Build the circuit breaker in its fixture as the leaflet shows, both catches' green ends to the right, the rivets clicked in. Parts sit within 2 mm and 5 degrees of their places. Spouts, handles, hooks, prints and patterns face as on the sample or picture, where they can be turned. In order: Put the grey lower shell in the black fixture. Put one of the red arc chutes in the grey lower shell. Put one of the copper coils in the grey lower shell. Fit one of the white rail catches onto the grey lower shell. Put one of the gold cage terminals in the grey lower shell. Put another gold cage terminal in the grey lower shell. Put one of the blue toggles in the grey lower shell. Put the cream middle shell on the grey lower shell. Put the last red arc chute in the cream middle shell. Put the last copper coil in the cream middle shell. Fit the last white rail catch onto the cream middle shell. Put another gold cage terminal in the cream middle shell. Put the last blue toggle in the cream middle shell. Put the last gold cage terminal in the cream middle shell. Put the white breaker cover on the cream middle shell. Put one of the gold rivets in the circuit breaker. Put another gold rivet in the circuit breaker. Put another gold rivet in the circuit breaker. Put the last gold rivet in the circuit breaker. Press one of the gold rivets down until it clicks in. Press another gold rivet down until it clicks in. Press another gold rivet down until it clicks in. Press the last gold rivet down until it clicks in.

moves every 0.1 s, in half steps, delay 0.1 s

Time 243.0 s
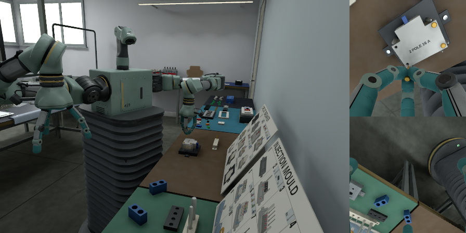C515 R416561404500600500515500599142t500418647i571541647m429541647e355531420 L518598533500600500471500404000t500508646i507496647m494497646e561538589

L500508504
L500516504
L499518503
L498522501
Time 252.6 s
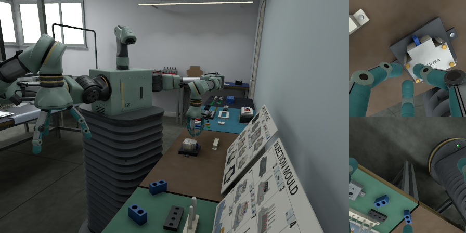C515 R416561404500600500515500599142t500418647i571541647m429541647e354531420 L527598531500600500471500404018t500517646i515491647m485492646e561537592

hold
hold
L499498503
hold
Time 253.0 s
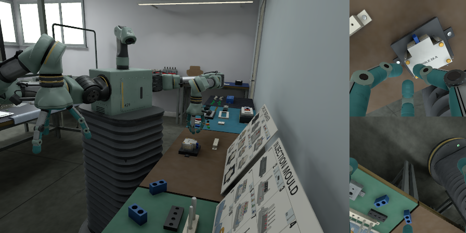C515 R416561404500600500515500599142t500418647i571541647m429541647e354531420 L527595531500600500471500404018t500517646i515491647m485492646e561536592

Lt500498501i500500501m500500501
Lt500487500i499499503m503502501
Lt500467495i497498505m501501506
Lt500459488i497497506m500501507
Lt500463484i498498505m494497507
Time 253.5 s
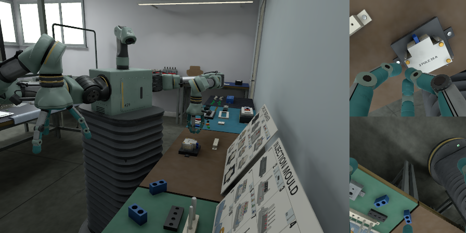C515 R416561404500600500515500599142t500418647i571541647m429541647e354531420 L527595531500600500471500404010t500496646i514489651m485492651e561536592

Li499498503m496498504
Li497501500m501501501
Lt500498498i496502499m505503499
Lt500505503i490507490m508504492
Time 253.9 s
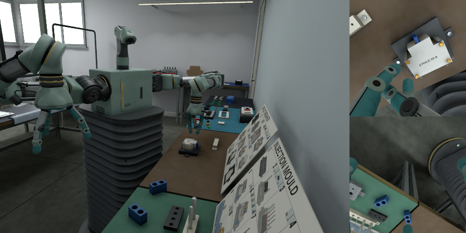C515 R416561404500600500515500599142t500418647i571541647m429541647e354531420 L527595531500600500471500404031t500468631i513488655m482491656e561536592

Lt500522514i496506477m506503476
Lt500529516i505502461m499499460
Lt500522510i512496464m494496464
Lt500517507i508494474
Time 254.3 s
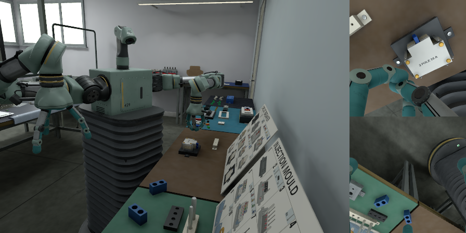C515 R416561404500600500515500599142t500418647i571541647m429541647e354531420 L527595531500600500471500404015t500480638i512496629m487496628e561536592

Lt500510504i501497489m499497486
Lt500507502i502498497m498498494
Li501499498
L498498504498504501500
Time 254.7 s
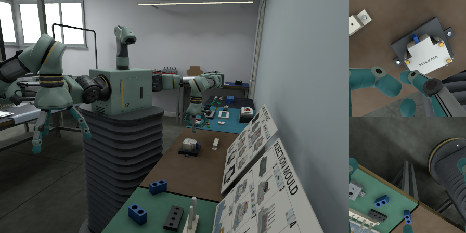C515 R416561404500600500515500599142t500418647i571541647m429541647e354531420 L527595531500600500471500404010t500497646i516491610m484491609e561536592

L496498505496510505500
L489498509488522510500
L483498514480536517500
L478500517471548521500
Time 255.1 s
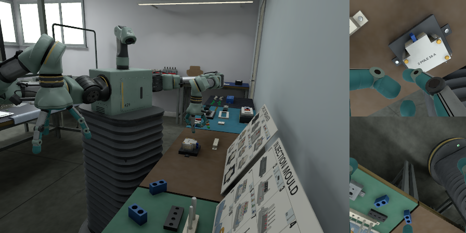C515 R416561404500600500515500599142t500418647i571541647m429541647e354531420 L526595531497600497465496407009t500500647i516491608m484491608e561536594

L473502517466556524500
L473504517462554522500
L475508516463550519500
L480514513469540515500
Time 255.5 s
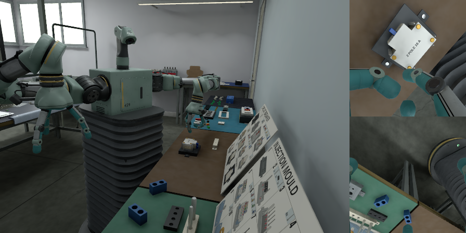C515 R416561404500600500515500599142t500418647i571541647m429541647e354531420 L522596533481597482441474423009t500500647i516491608m484491608e558541607

L485520510479526509500
L492524505489514505500
L496526505
L499528503
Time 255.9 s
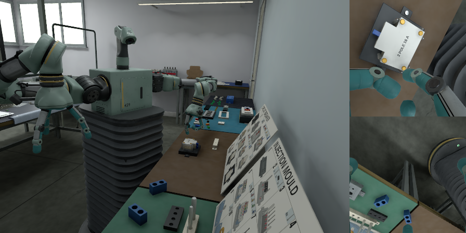C515 R416561404500600500515500599142t500418647i571541647m429541647e354531420 L519599534473593474432463436009t500500647i516491608m484491608e555545616

L499528503
L498528501
L498528501
L499526503
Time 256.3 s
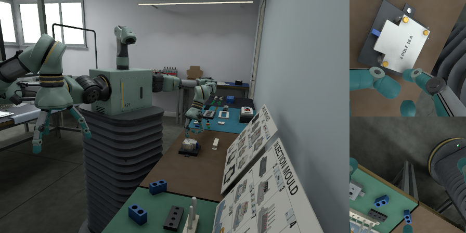C515 R416561404500600500515500599142t500418647i571541647m429541647e354531420 L519603534473593474432462437009t500500646i516491608m484491608e555547617

L500532504
L500532504
Lt500500501
Lt500500502
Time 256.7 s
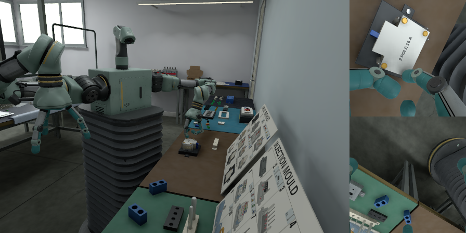C515 R416561404500600500515500599142t500418647i571541647m429541647e355531420 L519604534473592473432462438010t500499645i516491608m484491608e554548617

hold
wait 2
L502514506t500500503
L503498505
L508480502e505484492
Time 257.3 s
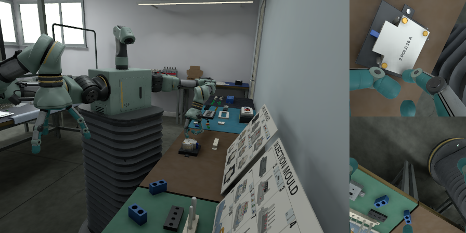C515 R416561404500600500515500599142t500418647i571541647m429541647e355531420 L519604534473592473432462437010t500499646i516491608m484491608e554548617

L518470498t500500502e505474492
L537472491e505476492
L551484486t500500499e503488491
L546506490
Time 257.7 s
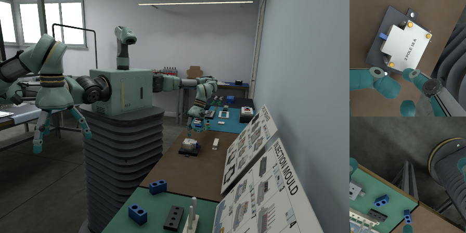C515 R417561404500600500515500599142t500418647i571541647m429541647e355531420 L523600533473593474432462437009t500500649i516491608m484491608e555545617

L529522493
L512530500
L503532501
L501528502
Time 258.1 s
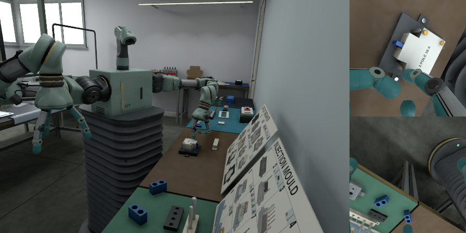C515 R416561404500600500515500599142t500418647i571541647m429541647e355531420 L528603531472593474432462437010t500499647i516491608m484491608e555546616

L501534502
L502532503
L502532503t500502501
hold
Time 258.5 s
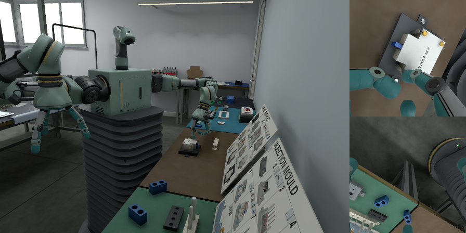C515 R416561404500600500515500599142t500418647i571541647m429541647e355531420 L527604531473592473432462437010t500499645i516491608m484491608e555547616

hold
Lt500500501
Lt500500502
L502522503t500501503
L503508505
L501494502t500500502
